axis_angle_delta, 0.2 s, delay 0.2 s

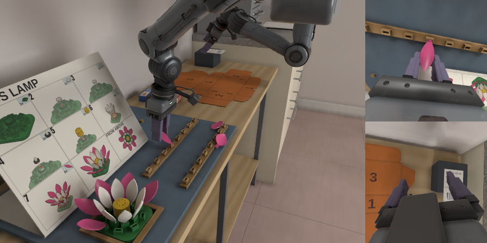R 494 -309 133, 60 -11 -79, 27 -90 33, 94. L 286 448 57, 11 2 -99, -8 100 1, 31. Base. Camera -158 1121 512, 43 -78 -46, -88 -48 0

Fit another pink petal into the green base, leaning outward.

right position: 0.0 0.0 0.0
left position: -0.2 0.2 2.0; rotation: -0.01 -0.04 -1.00 1.3; gripper: 2.8
base: 0.0 0.0 0.0
